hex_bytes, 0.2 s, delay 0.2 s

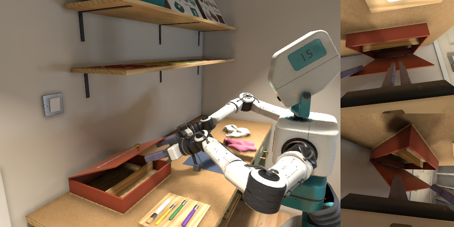R -60 435 1107, -93 32 -20, 21 0 -98, 0. L -86 417 915, -79 44 43, -47 0 -88, 15. Base. Camera 596, 0 25 97, 100 1 0

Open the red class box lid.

800800800800800800FFF7937F394F7E47B27F8F14800800800
